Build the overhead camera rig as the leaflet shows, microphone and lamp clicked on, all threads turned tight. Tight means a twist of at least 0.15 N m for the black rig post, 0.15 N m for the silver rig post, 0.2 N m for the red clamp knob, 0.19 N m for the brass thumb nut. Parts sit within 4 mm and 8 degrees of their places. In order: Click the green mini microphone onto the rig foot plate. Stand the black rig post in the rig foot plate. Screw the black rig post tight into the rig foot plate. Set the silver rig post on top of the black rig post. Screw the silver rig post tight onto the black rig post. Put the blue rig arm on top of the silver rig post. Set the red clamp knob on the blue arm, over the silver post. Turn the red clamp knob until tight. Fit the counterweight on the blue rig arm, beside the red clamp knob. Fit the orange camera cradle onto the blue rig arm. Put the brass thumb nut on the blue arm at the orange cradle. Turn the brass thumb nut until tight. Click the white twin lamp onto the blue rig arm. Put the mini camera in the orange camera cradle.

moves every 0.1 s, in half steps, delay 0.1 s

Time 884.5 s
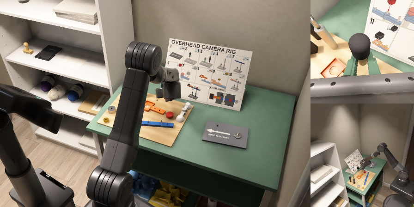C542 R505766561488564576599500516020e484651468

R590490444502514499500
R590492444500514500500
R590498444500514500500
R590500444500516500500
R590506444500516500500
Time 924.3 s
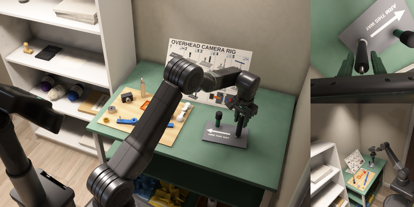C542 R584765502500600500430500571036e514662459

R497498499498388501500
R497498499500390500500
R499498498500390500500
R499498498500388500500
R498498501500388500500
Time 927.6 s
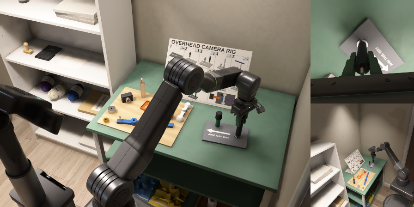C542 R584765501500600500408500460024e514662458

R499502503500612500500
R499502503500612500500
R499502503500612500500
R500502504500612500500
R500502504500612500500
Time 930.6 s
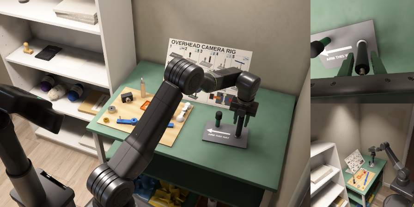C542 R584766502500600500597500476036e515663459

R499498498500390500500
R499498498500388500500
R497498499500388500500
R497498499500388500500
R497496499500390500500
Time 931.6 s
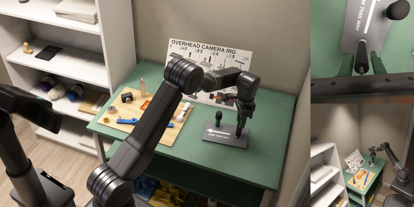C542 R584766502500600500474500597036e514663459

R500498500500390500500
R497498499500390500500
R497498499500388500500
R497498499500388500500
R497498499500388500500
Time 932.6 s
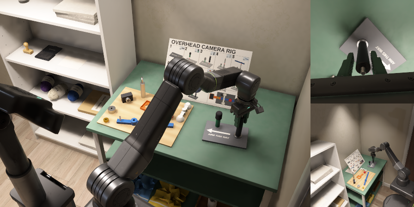C542 R584766502500600499421499439036e514663459

R497498499500388500500
R499498498500390500500
R499498498501390502500
R497498499501388502500
R498498501502396499500
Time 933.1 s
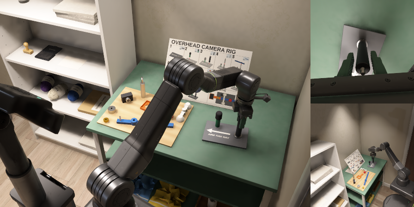C542 R584766502499600499523500403036e515663459

R498498501502434499500
hold
R499498498
R499498498500500500464
hold
R497498499
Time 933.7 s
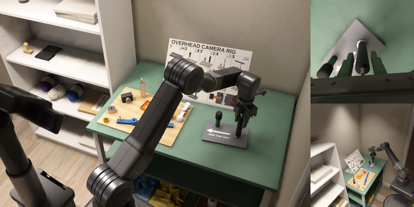C542 R584765502500600500550500414036e515663459

hold
hold
hold
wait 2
R497500499500546500500
R497502499500592500500
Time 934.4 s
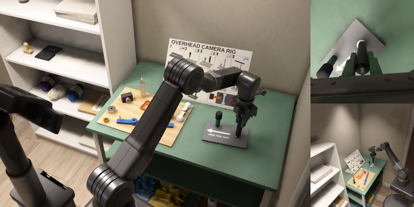C542 R584765502500600500547500412024e514662459

R497504499500610500500
R497506499500612500500
R498506501500612500500
R498506501500612500500
R497506502500610500500
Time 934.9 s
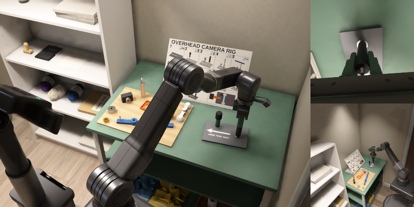C542 R584765502500600500458500409024e515663459

R497506502500610500500
R497506502500612500500
R499506503500612500500
R499506503500612500500
R499506503500610500500
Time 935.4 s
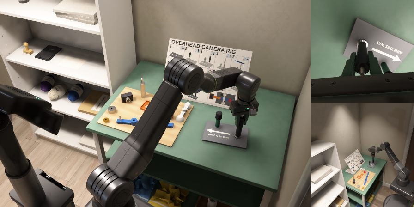C542 R584766501500600500400500500024e514662459

R499506503500610500500
R499506503500612500500
R499506503500612500500
R501506502500612500500
R501506502500612500500
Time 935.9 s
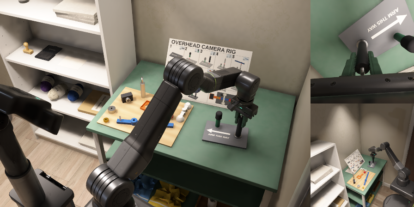C542 R583766502500600500449500586024e514663459

R501506502500610500500
R501506502500610500500
R501506502500612500500
R501506502500614500500
R498506501500606500500
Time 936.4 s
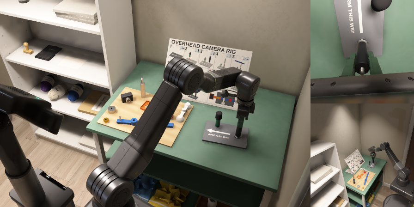C542 R584766502500600500537500593024e515663459

R498504501499568498500
R498504501499528498500
R498504501500508500500
hold
hold
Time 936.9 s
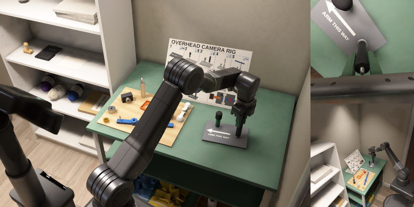C542 R584766502500600500577500564024e515663459

R498504501500502500518
hold
hold
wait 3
R499494498
R499490498
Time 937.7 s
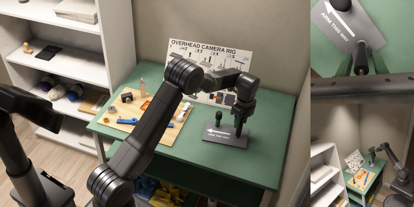C542 R584767502500600500578500563042e515663459

R497482499
R497468499
R497456499
R497444499
R497436502500498500500
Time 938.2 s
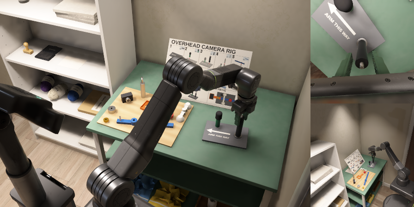C542 R584759502500600500578500563042e512659457

R488438507500494500500
R476444514500488500500
R461454524500480500500
R448464534500472500500
R438474540500468500500
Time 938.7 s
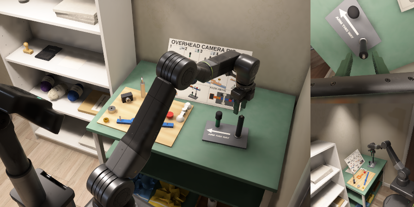C542 R578745506500600500570500572042e505653456

R432480543500464500500
R428484543500462500500
R429486545500462500500
R429488545501464502500
R429490545501464502500
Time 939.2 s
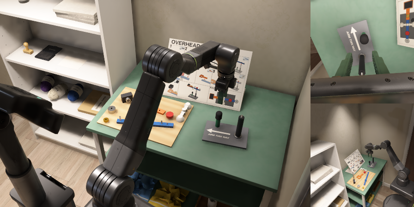C542 R559740518501600500542500591042e495649459

R429492545500462500500
R427492546500462500503
R427494546500464500500
R429496545500464500500
R429498545500462500500
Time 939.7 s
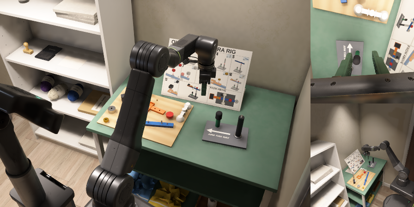C542 R542738530500600500512500599042e487648462

R429498545501462502500
R429498545501464502500
R431500544500464500500
R429502545500464500500
R429502545500462500500
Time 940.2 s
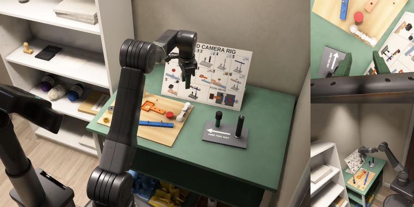C542 R523738542500600500477500597045e478648468

R431502544501462502500
R431504544501464502500
R431506544500464500500
R429508545500462500500
R431510544500462500500
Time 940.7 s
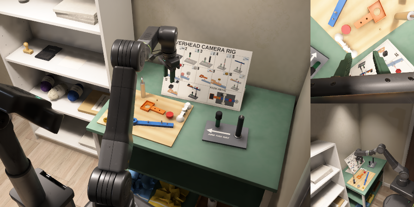C542 R502740556500600499442501581045e467653476

R431510544501464502500
R431512544501464502500
R432514543500462500500
R436518541500464500500
R441518538501468502500
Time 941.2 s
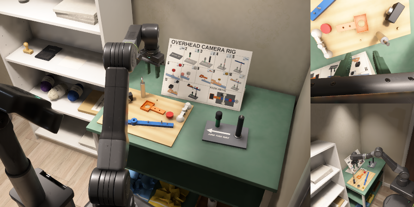C542 R483744569500600499417501556045e459661484

R450516530501474502500
R462512523502478499500
R476506514502486499500
R485504507501492502500
hold
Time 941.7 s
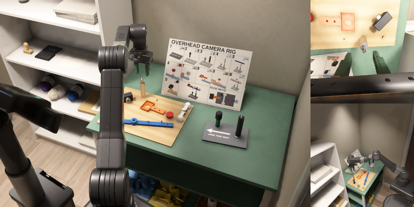C542 R473748576501600499408501539045e454666488

hold
hold
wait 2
R502498496
hold
hold
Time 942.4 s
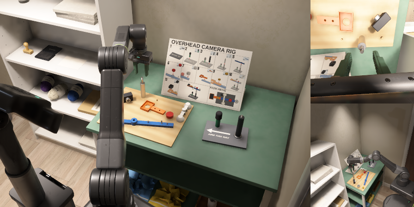C542 R473748576500600500407500538045e454666488

hold
R501510497
R502526496
R502544496
R501556497
R501564497
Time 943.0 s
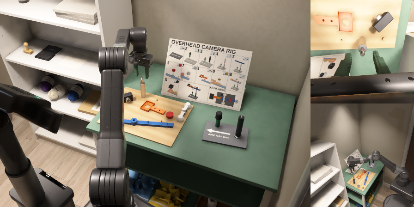C542 R473755576500600500407500538045e455669490

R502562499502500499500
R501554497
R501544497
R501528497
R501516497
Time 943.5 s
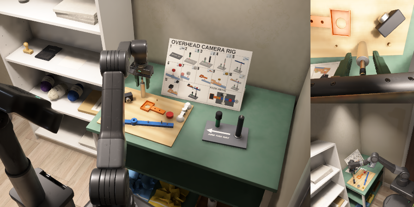C542 R473769576500600500407500538045e455673493

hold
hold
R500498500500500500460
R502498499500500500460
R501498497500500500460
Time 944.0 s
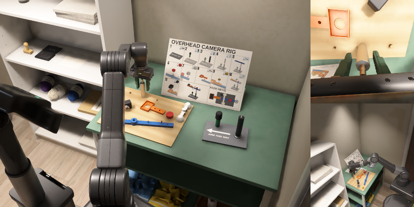C542 R473772576500600500407500538043e455675493

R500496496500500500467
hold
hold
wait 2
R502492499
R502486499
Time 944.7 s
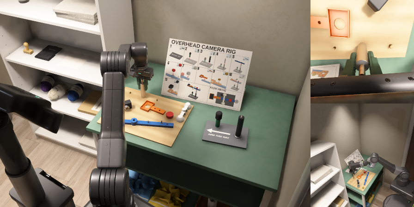C542 R473772576500600500407500538024e455674493

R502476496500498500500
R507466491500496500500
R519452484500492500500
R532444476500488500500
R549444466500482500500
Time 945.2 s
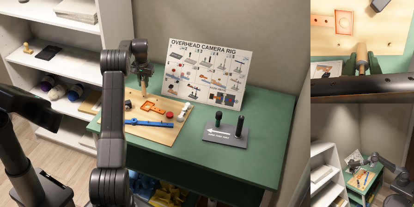C542 R475765575500600500406500535024e456671491

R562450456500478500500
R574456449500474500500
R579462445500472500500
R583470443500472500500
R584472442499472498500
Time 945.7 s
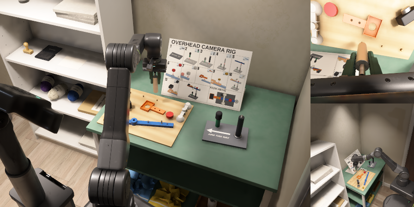C542 R492753563500600500401500514024e464659482

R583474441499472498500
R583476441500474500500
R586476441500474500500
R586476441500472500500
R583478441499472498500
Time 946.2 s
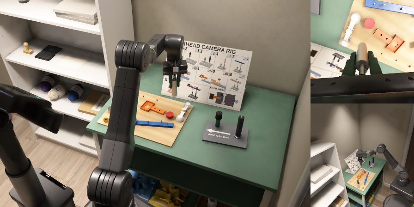C542 R517746547500600500401500486024e477651471

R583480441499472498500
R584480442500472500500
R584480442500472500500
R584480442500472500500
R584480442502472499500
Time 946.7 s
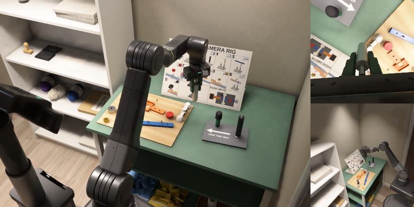C542 R538741533500600500407500463024e485648464

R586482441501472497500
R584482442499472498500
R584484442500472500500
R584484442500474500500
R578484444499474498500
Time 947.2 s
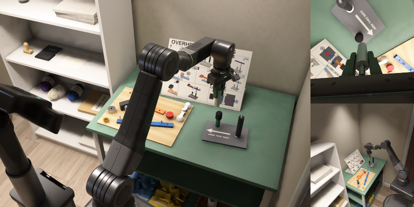C542 R564737516500600501422501438024e498649457

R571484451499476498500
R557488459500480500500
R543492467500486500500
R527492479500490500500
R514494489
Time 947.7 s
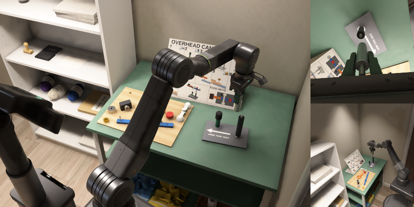C542 R580734505500600500435500424024e506652453

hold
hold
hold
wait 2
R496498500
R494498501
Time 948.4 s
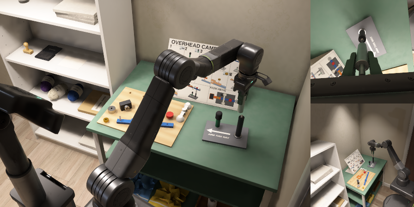C542 R581734504500600500435500424024e507652453

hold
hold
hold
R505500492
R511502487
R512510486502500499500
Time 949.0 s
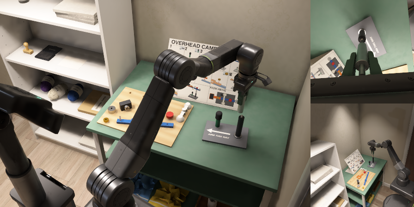C542 R582734503500600500436500424024e507652453

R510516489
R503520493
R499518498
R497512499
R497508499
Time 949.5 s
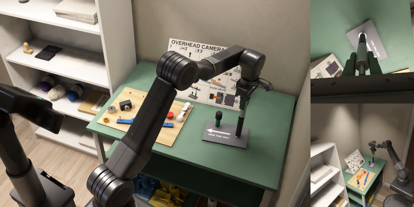C542 R583739502500600501436501424024e509653453

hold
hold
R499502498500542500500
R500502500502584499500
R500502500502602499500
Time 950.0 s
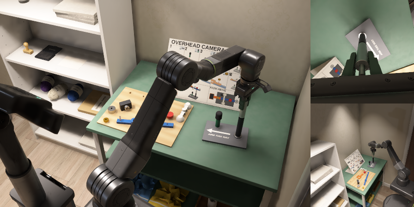C542 R583740502500600501416501446024e509653453

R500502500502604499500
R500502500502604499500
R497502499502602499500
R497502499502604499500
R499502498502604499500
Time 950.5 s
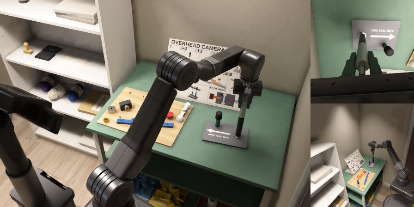C542 R584740502501600500404501528024e509654453

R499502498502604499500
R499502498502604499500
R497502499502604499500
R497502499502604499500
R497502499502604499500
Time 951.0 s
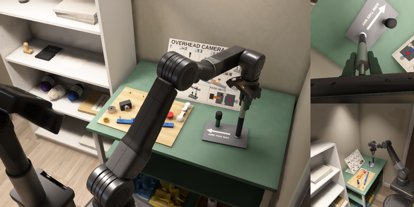C542 R584740502501600500468501595024e509654454

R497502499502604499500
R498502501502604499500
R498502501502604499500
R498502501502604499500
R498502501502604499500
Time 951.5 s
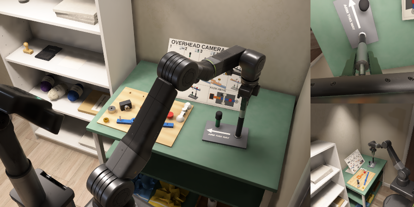C542 R584740502500600499566500575024e509654454

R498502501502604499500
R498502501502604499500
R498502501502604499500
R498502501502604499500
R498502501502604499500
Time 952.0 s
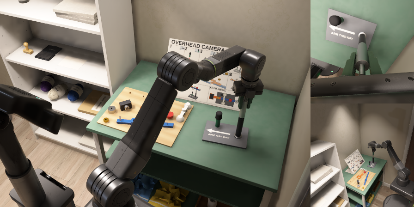C542 R584740501500600500599500489024e509654454

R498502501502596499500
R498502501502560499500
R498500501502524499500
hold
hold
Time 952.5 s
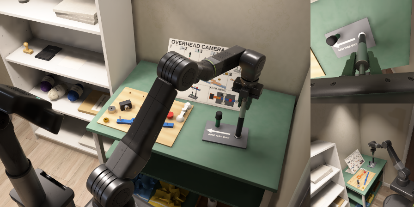C542 R583740501500600500584500446024e509654453

R498502501502500499512
hold
hold
hold
R499498498500492500500
R499496498500456500500
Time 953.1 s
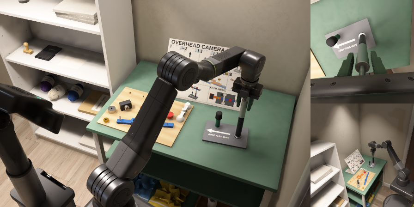C542 R584740502500600500585500448036e509654453

R499498498499416498500
R497498499499396498500
R497498499500394500500
R497498499500394500500
R499498498500392500500
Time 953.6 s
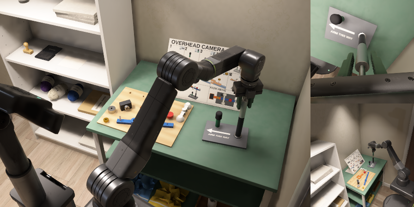C542 R584740502500600500597500524036e509654454

R497498499500392500500
R497498499500394500500
R497498499499394498500
R499498498499392498500
R499498498500392500500
